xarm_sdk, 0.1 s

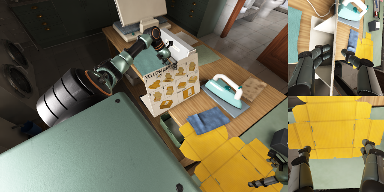R 531 -191 1008, 2 9 -100, 100 -7 1, 126, tips 0 -75 146, 12 74 147, -12 74 147. L 592 450 1099, 40 -46 -80, -5 -88 48, 27, tips 0 22 145, 12 -22 147, -12 -22 147. Base. Head 54 54. Camera 97 61 1636, 34 47 -81, 81 -58 0
right.set_servo_cartesian([531.5, -190.7, 1008.5, 179.2, -5.0, 86.2])
right.set_gripper_position(850)
right.move_thumb(0.0, -75.0, 145.6)
right.move_index(11.5, 73.7, 146.7)
right.move_middle(-11.5, 73.7, 146.7)
left.set_servo_cartesian([591.7, 449.7, 1099.2, 149.0, -21.9, 9.3])
left.set_gripper_position(184)
left.move_thumb(0.0, 22.3, 145.4)
left.move_index(11.5, -22.1, 146.6)
left.move_middle(-11.5, -22.2, 146.7)
base.move(0.0, 0.0, 0.0)
head.move(54.5, 54.3)

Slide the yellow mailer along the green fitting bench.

right.set_servo_cartesian([531.5, -190.6, 1008.6, 179.2, -5.0, 86.2])
right.move_thumb(0.0, -74.9, 145.6)
right.move_index(11.5, 73.6, 146.8)
right.move_middle(-11.5, 73.6, 146.8)
left.set_servo_cartesian([582.3, 461.3, 1118.6, 149.0, -21.9, 9.3])
left.set_gripper_position(278)
left.move_thumb(0.0, 26.3, 145.4)
left.move_index(11.5, -25.1, 146.6)
left.move_middle(-11.5, -25.2, 146.7)
base.move(0.0, -0.2, 0.0)
